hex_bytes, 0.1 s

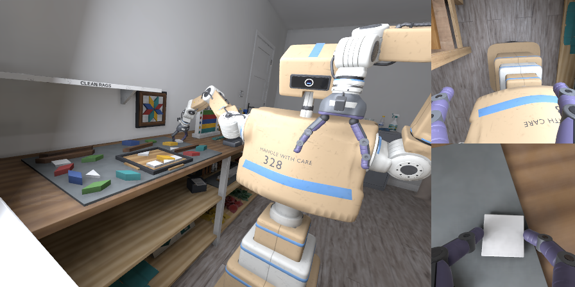R -230 339 1367, -32 86 39, 76 0 65, 50, tips 0 -33 146, 0 34 147. L 295 112 466, 0 100 0, -83 0 55, 126, tips 0 75 146, 0 -74 147. Base. Camera 1145, 3 24 97, 99 -11 0

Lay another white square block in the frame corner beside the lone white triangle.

82F7F37A77F77FF80BB96800800800800800800800800800800800800000800800800800800800800800800
